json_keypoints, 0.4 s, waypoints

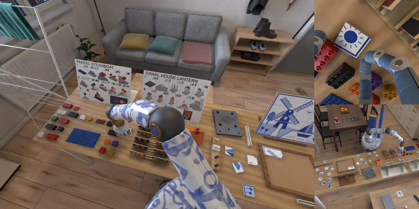R 82 570 47, 2 2 -100, -71 -70 -3, 40, tips 0 -71 147, 6 1 145, -7 2 146. Base. Head 45 54. Camera -8 203 789, 42 42 -81, 71 -71 0
{"arm": {"points": [79.7, 568.0, 167.1, 103.4, 591.0, 47.9, 60.7, 549.1, 46.4], "thumb": [0.0, -70.8, 147.0], "index": [5.7, 1.4, 145.2], "middle": [-6.9, 1.8, 146.0]}, "base": [0.0, 0.0, 0.000], "head": [0.785, 0.936]}

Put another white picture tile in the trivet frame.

{"arm": {"points": [73.6, 569.6, 132.8, 92.2, 585.9, 13.2, 57.4, 557.2, 12.4], "thumb": [0.0, -70.8, 147.1], "index": [1.8, 0.5, 143.4], "middle": [-2.5, 1.4, 144.2]}, "base": [0.0, -0.1, 0.000]}
